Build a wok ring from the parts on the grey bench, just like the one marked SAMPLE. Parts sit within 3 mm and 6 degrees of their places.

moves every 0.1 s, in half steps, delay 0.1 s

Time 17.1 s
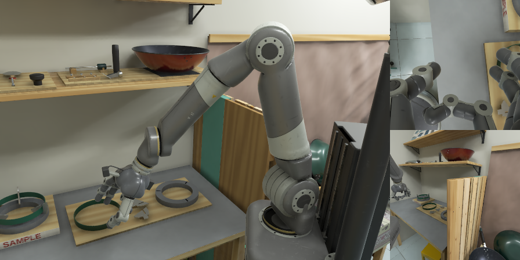C521 R442653447449586495466485593078t500465676i530571678m500567678r470475619e544523428

hold
hold
hold
hold
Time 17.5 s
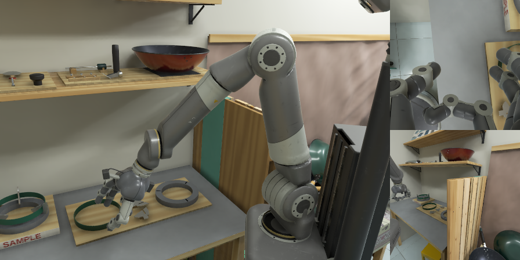C521 R442654447448586495466485593078t500465676i530571678m500567678r470475619e545526428

hold
R503496511500492500500
R505494524499484502500
R506498538497476501500
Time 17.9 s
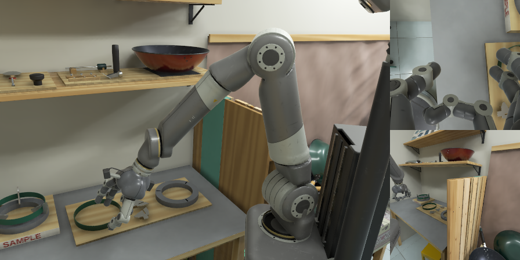C521 R442654448449585493462485591078t500465676i530571678m500567678r470475619e545526429

R508506546496466500500
R508512553495460501500
R510518563495454501500
R511524573495450501500
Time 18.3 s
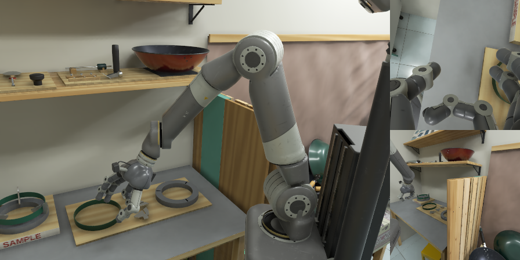C521 R444655458452585477439487578078t500465676i530571678m500567678r470475619e539528434

R512530576493446500500
R512532576493444500500
R512532579494446499500
R512532576492446498500
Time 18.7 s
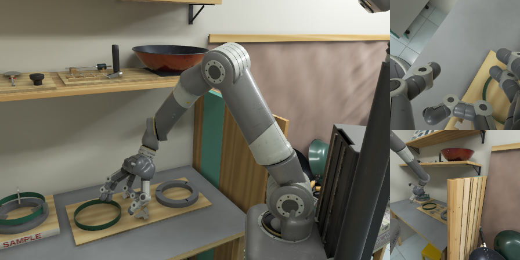C521 R446661473464583458415489551078t500465676i530571678m500567678r470475619e521538447

R511534573493446496500
R509536572495446497500
R509536572495448497500
R509536572496448495500
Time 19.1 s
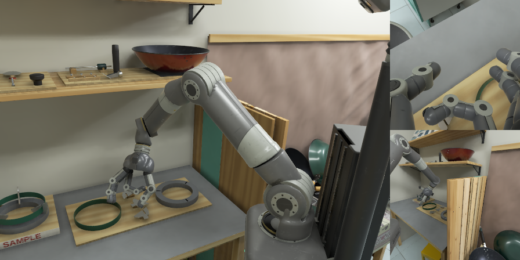C521 R449669491490581442401493507078t500465676i530571678m500567678r470475619e508553466

R508538570497448494500
R508538567497448494500
R509540565499448495500
R509540565499448495500
